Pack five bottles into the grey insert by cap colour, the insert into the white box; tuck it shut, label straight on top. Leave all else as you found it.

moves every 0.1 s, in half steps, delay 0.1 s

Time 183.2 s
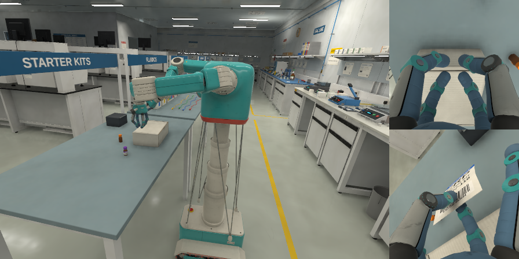C521 R412590570419557513556582491000t500496622i577500622m500505623r424500622e470519622 L425596508499600500421499439019t500517623i517500623m500484623r483500623e451533441

R586498431500496500500e488506450
R583498434
R578496440i499500500
R563498451500498500500
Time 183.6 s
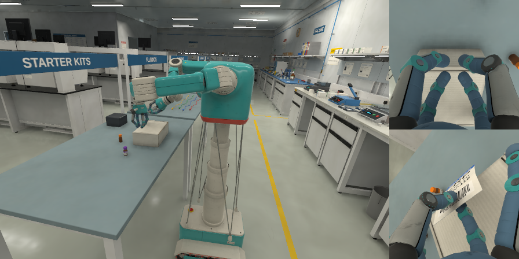C521 R430590555419557511556582492000t500496622i578500621m500505623r424500622e467520612 L425596508499600500421499439019t500517623i517500623m500484623r483500623e451533441

R545498467
R524498482
R510498493
hold
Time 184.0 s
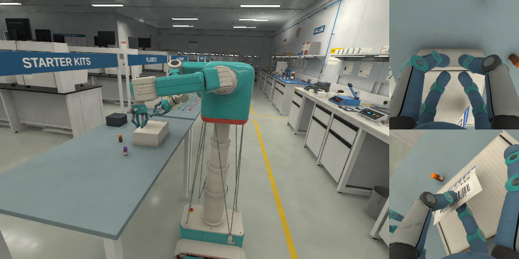C521 R438590549418557510556582492000t500496622i576500622m500505623r424500622e466523604 L425596508499600500421499439019t500517623i517500623m500484623r483500623e451533441

hold
R494504499
R488512497502502499500
R485522496 L502498509
